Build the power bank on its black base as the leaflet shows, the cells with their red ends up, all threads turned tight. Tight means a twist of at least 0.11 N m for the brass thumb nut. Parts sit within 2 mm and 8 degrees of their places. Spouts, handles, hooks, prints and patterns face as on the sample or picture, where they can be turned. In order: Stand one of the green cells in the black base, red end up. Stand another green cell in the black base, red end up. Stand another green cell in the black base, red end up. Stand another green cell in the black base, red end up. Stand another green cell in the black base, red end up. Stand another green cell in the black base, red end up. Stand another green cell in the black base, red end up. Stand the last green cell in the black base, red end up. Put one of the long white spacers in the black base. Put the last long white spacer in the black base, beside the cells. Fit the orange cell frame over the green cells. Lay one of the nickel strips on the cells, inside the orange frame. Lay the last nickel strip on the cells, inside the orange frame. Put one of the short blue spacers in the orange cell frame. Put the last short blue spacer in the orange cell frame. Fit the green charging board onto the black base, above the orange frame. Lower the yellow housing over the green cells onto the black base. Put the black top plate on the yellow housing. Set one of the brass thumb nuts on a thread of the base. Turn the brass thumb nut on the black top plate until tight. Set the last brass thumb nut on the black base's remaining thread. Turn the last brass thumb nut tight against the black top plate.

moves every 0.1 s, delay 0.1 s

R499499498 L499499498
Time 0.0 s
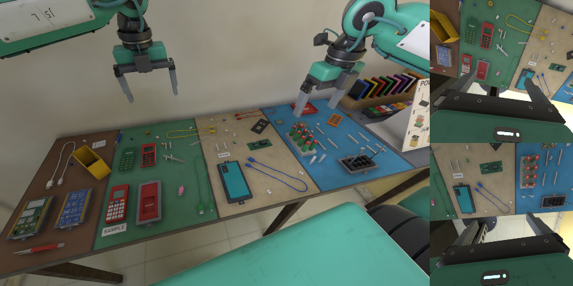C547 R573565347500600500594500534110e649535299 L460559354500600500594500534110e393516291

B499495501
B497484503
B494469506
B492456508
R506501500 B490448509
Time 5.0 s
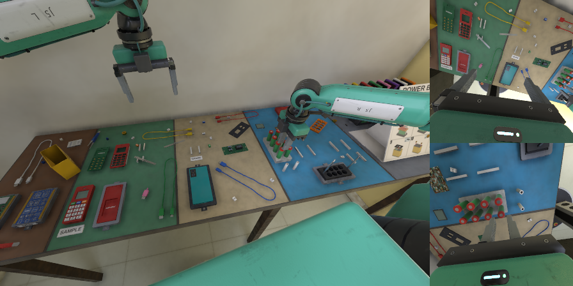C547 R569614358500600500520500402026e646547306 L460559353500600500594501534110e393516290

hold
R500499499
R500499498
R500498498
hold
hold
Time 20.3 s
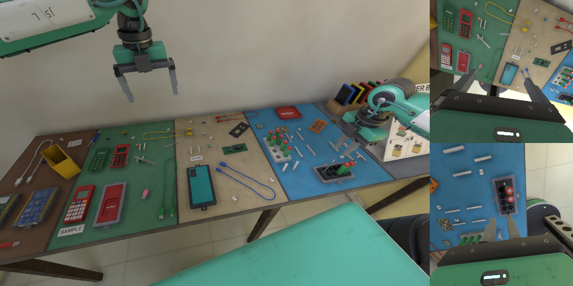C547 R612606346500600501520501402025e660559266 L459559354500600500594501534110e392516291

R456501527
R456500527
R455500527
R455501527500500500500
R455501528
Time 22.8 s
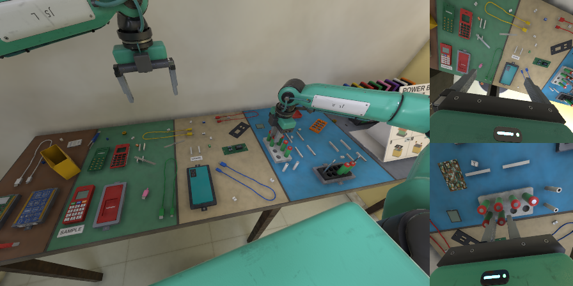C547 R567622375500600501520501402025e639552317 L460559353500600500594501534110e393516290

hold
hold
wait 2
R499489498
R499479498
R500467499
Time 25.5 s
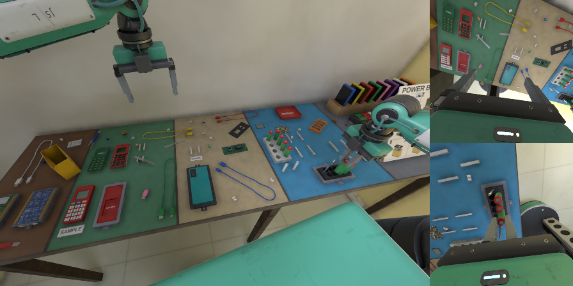C547 R618615337501600500520500402017e660564254 L459559354500600500594501534110e392516291

hold
hold
hold
R499501500501500501500
R499504500
R500506499
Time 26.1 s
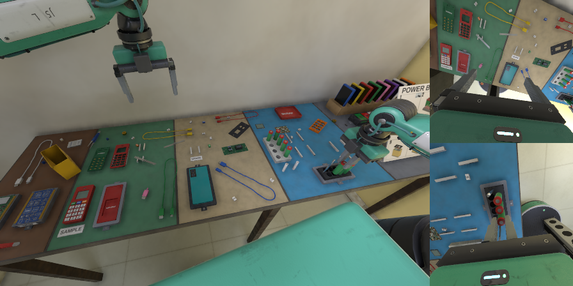C547 R618617337500600501520501402017e660564253 L459559354500600500594500534110e392516291

R500506499
R499505499
R499504499
hold
hold
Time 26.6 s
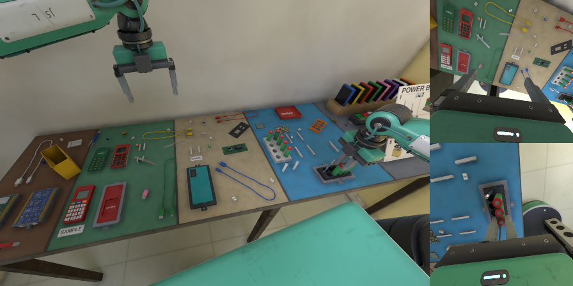C547 R618620338500600501520501402017e660563253 L459559354500600500594501534110e392516291

hold
R500499499500500501510
R500499499500500501508
hold
hold
R499493498
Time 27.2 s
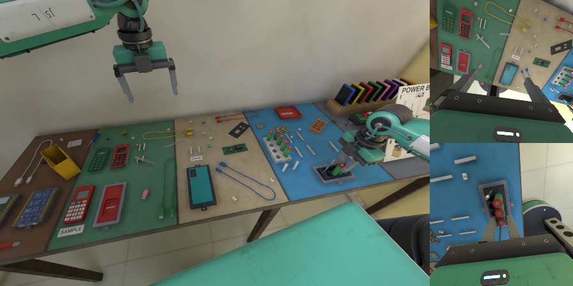C547 R618620338499600501520501402025e660563253 L459559354500600500594501534110e392516291

R499484498
R497473501e500502506
R494464504500500499500e500503513
R484468513
R470483524
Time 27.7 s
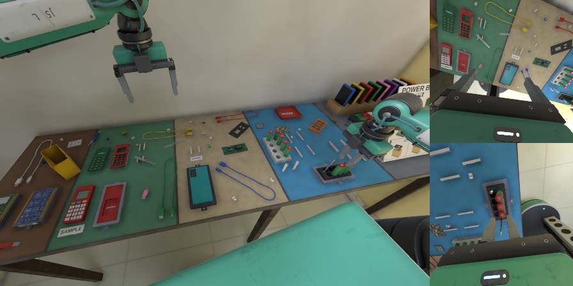C547 R617610339499600501520501402025e660564255 L459559354500600500594501534110e392516291

R461496532
R458500535
R458501534
R459501533
R459501533
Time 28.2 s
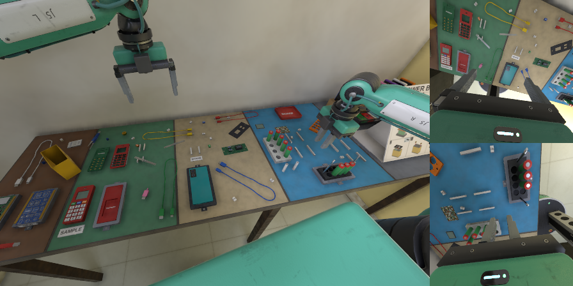C547 R598607355500600501520501402025e657556282 L459559354500600500594501534110e392516290

R459500534500500500500
R459500535
R458500535e470486549
R461504532e469488545
R465507529
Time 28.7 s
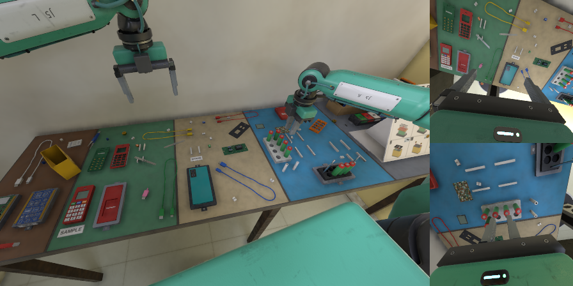C547 R576608374500600500520500402025e644549310 L460559353500600500594501534110e393516290

R475513520
R488515509
R498512501
R500505498
hold
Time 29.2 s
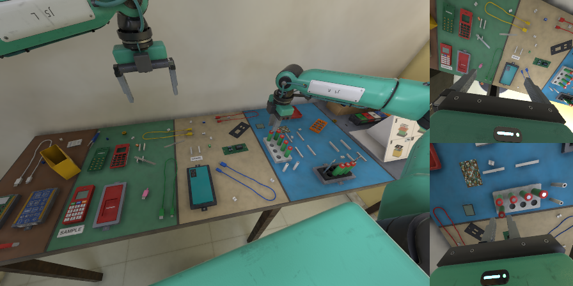C547 R565614383500600500520500402025e635548321 L460559353500600500594501534110e393516290

hold
hold
R500505499
R500511499
R500513498
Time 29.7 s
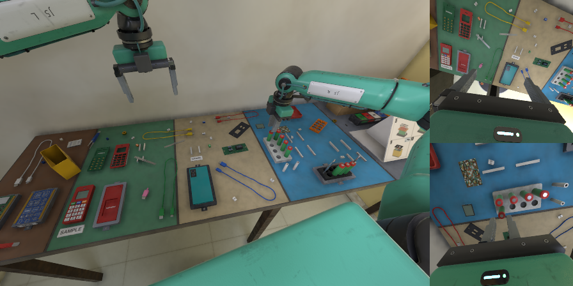C547 R565615383500600501520501402025e635549322 L460559353500600500594500534110e393516290

R500512498
R500509499
R500505499
R499502499
hold
